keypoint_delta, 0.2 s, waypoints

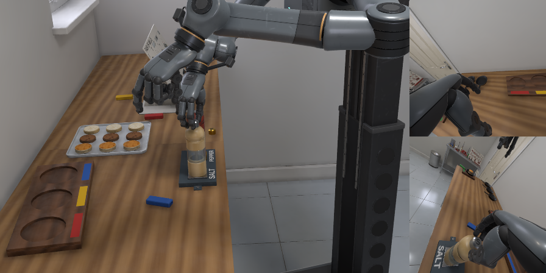R -62 575 1404, -1 100 2, -47 1 -88, 29, tips 17 24 123, 26 70 124, 6 69 124, -13 40 64. L -119 388 1058, -12 98 17, 77 -1 63, 46, tips 17 -4 124, 27 -88 125, 6 -44 75, -13 -40 66. Base. Camera 1610, -2 41 91, 100 6 0

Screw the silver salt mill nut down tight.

R498500500479501499524500496t500501500i500500500m500500500r500500502 L500500500496501496503501502t500500500i500500500m500500500r500500500 B500500500
